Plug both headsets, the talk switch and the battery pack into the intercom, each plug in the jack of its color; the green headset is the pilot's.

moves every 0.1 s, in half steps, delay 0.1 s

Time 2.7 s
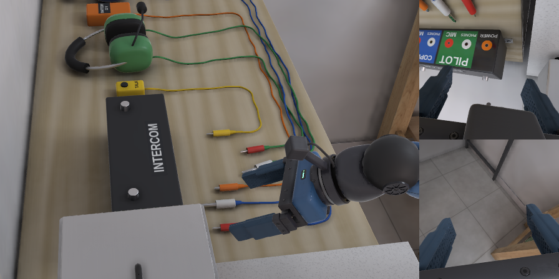C542 R673664493444567549534465587094e755638403 L520663394422559518479502402094e645639384

hold
B502499500
B509497500
B518493500
B526490500
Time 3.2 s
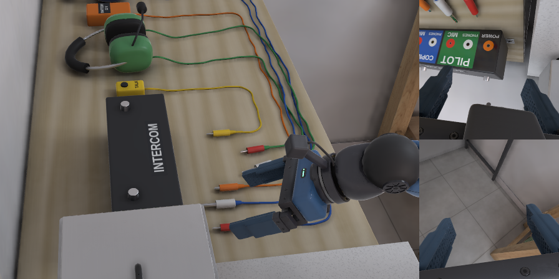C542 R673663495444566549534464587094e755638404 L520663395422559519479502402094e645639386

B531488500
B535487500
B536487499
B535487499
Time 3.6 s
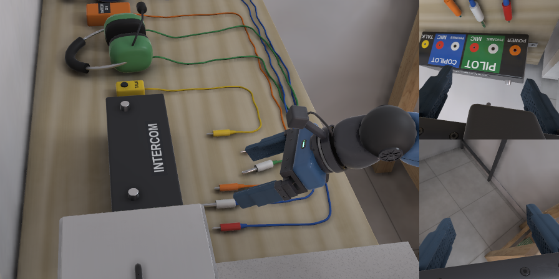C542 R675664511444567549534465587094e756638418 L522663412422559518479502402094e647639400

B530489500
B525491500
B518494500
B509496500
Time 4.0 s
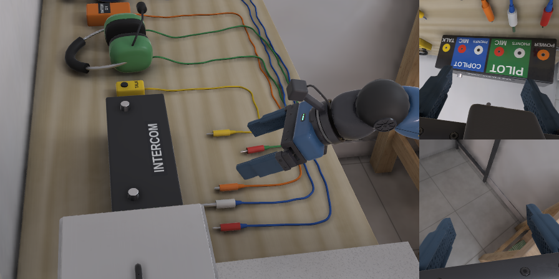C542 R677664525444567549534465587094e758638433 L523663426422559518478502402094e648639415

hold
hold
hold
hold
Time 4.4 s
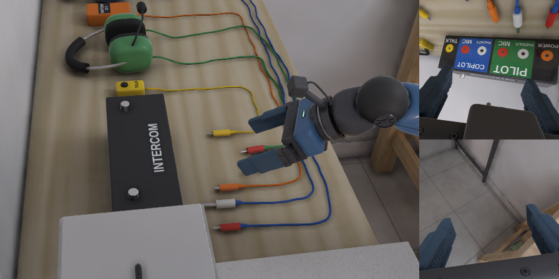C542 R677664526444567549534465587094e758638435 L524663426422559519479502402094e649639417

hold
hold
L501500503497504501460 B500500500
L501500498493506500460
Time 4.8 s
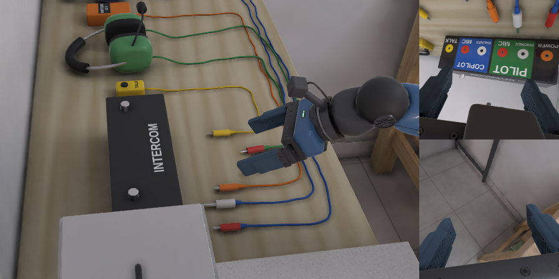C542 R677664526444567549534465587094e758638435 L524663427422559519478502402094e649639417

L501502496487510501460
L501504498483516501500
L502506501478520500460
L502506501476524501460
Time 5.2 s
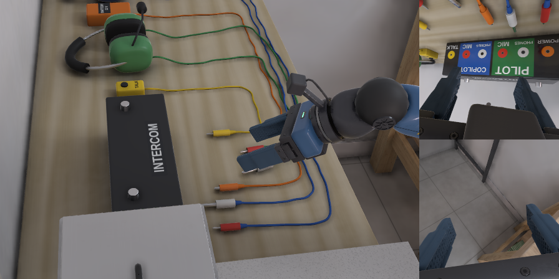C542 R677664525444567549534465587094e758638435 L524664426423561520469491405066e648639417

L502508501474526502470
L503508499474524502500
L502508497473524501500
L502508497473524501500
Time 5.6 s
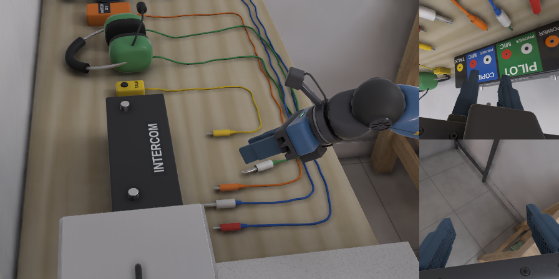C542 R677664526444567549534465587094e758638435 L524666426426564521452473416028e647639417

L503508499473524501500
L503508499473526501500
L501506498473526501500
L501506498473524501500
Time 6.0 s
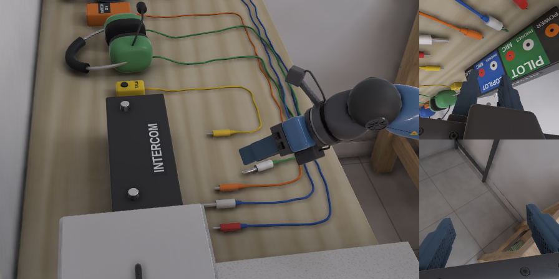C542 R677664526444567549534465587094e758638435 L525668426430568521438457435028e645639417

L503506499473524501500
L503506499473524501500
L501508498474526502500
L501508498474526502500
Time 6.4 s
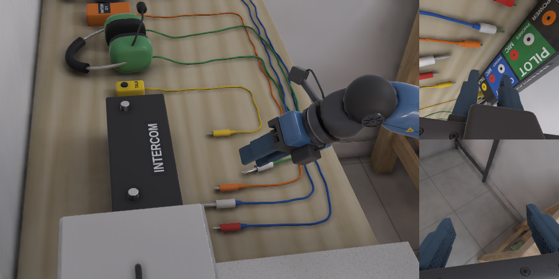C542 R677664526444567549534465587094e758638435 L525669426433572519428445458028e644639417

L502506497474524500500
L502506497474524500500
L501506498473524501500
L503508499473524501500
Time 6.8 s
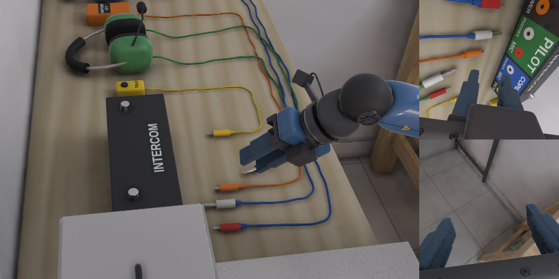C542 R677664526444567549534465587094e758638435 L525671425436575517423438484028e642639417

L503508499473526501500
L502506497473526501500
L501506496474524502500
L501506498474524502500
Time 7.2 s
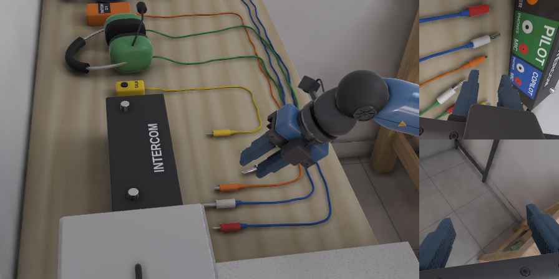C542 R677664526444567549534465587094e758638435 L526672425439578513423437513028e641639417

L501506498473524501500
L502506497473524501500
L502506497473524501500
L502508497473526501500
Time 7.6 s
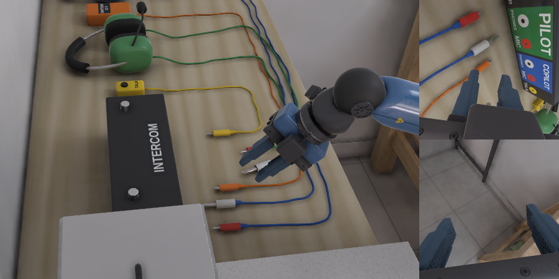C542 R677664526444567549534465587094e758638435 L526674424440579508429442539028e641639417

L501506498473526501500
L499506497473524501500
L499506497474524502500
L502506497474524502500
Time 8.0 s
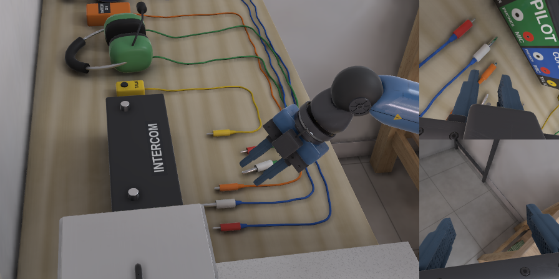C542 R677664526444567549534465587094e758638435 L526676423440580503439452563028e640639417

L502506497473524501500
L499506497473524501500
L499506497473526501500
L501506498474526500500
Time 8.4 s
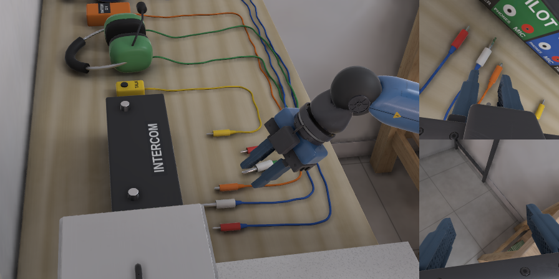C542 R677664526444567549534465587094e758638435 L526677423439580498454466582028e641639417

L502506497473524501500
L499504497474524502500
L501504498474524502500
L501504498476522501500
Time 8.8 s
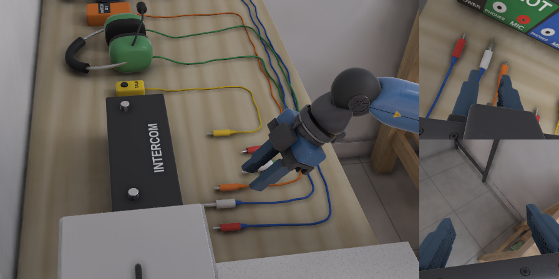C542 R677664526444567549534465587094e758638435 L526678422438578494471484594028e642639417

L499504497480518501500
L499502497487514501500
L501502498493508500500
L500500500494504501500
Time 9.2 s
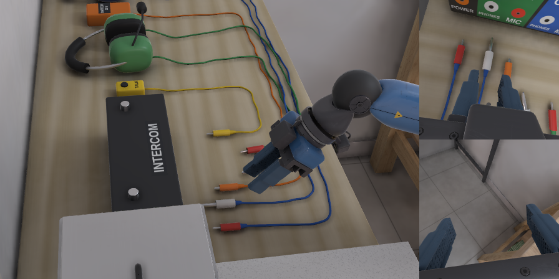C542 R677664526444567549534465587094e758638435 L527679422437577492483497599028e643639417

L500500500494504501500
hold
hold
L487516498498500499500
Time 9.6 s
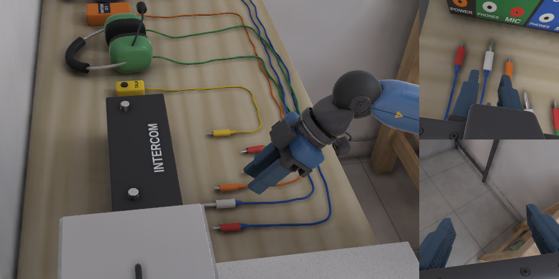C542 R677664526444567549534465587094e758638435 L527679422436577491485500599028e643639417

L473530494
L468534493500502500500
L471534493500502500500
L477528495
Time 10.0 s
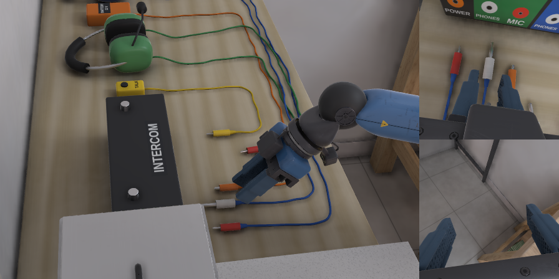C542 R677664526444567549534465587094e758638435 L521685421437577491486501599028e639638418

L482522498
L484520499
L485518497
L491510499
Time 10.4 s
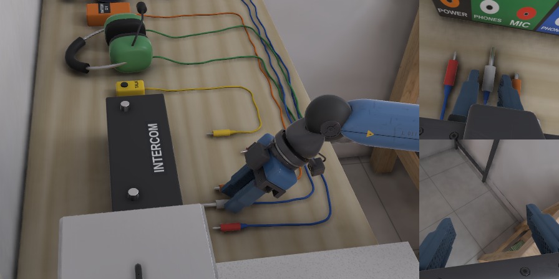C542 R677664526444567549534465587094e758638435 L517691420437577491486501599028e634638418

hold
hold
L498500499500500500472
hold
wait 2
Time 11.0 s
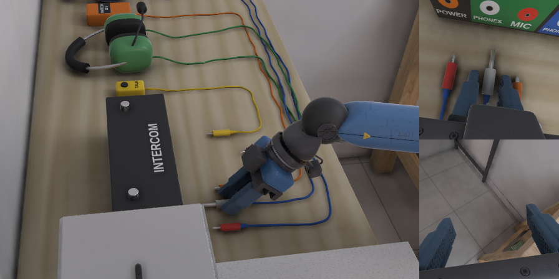C542 R677664526444567549534465587094e758638435 L516691420437577491486501599028e632638418

hold
hold
L500498500
L500482500
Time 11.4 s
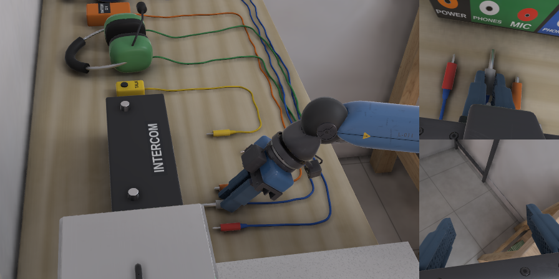C542 R677664526444567549534465587094e758638435 L516691420437577491486501599013e632638418

L498464506
L491458528
L483462551500498500500
L475478567500496500500
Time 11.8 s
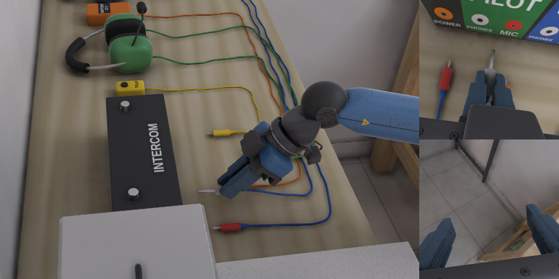C542 R677664526444567549534465587094e758638435 L515684424437577491486501599013e632637419

L472494575
L475502563500498500500
L479502546
L480502527
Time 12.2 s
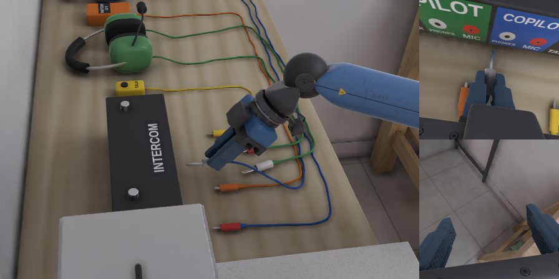C542 R677664526444567549534465587094e758638435 L509683438437577489484501599013e624635423

L480502513
L487502506
L494500501
hold
